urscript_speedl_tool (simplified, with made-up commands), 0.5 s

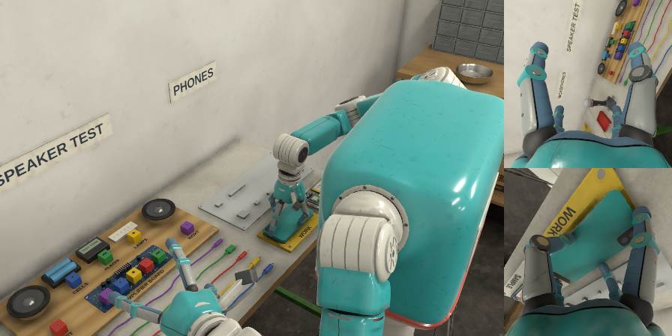R 82 874 1046, -1 100 1, -80 -1 60, 57, tips 0 -35 123, 78 0 121, 0 35 123, -83 0 118. L -134 553 495, -55 30 78, 82 38 44, 126, tips 0 73 123, 73 0 123, 0 -73 123, -73 0 123. Base. Camera 902, -1 56 83, 100 2 0

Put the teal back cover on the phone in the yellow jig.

right: speedl(in_tool([0.000, 0.000, 0.000, 0.00, 0.00, 0.00]), a=5)
right: rq_move(116)
right: set_thumb([0.000, -0.022, 0.004])
right: set_index([0.029, 0.000, -0.021])
right: set_middle([0.000, 0.029, 0.006])
right: set_ring([-0.019, 0.000, -0.016])
left: speedl(in_tool([0.000, 0.000, 0.000, 0.00, 0.00, 0.00]), a=5)
left: rq_move(0)
left: set_thumb([0.000, 0.000, 0.000])
left: set_index([0.000, 0.000, 0.000])
left: set_middle([0.000, 0.000, 0.000])
left: set_ring([0.000, 0.000, 0.000])
set_base([0.000, 0.000, 0.000])
